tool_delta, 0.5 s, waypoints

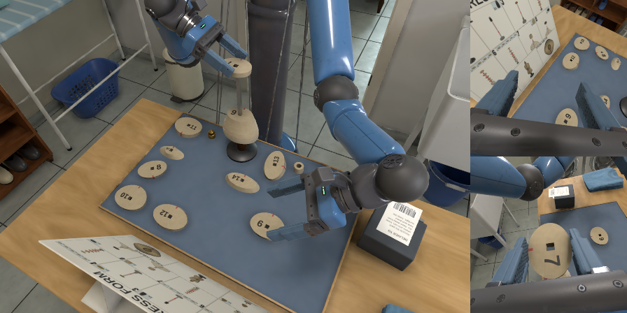R -23 472 668, 76 49 -42, -48 0 -87, 57. L 50 549 302, -83 55 6, 7 0 100, 82. Base. Camera 821, -4 78 63, 100 5 0

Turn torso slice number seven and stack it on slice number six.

R492490499501499500492 L500499500 B500500500
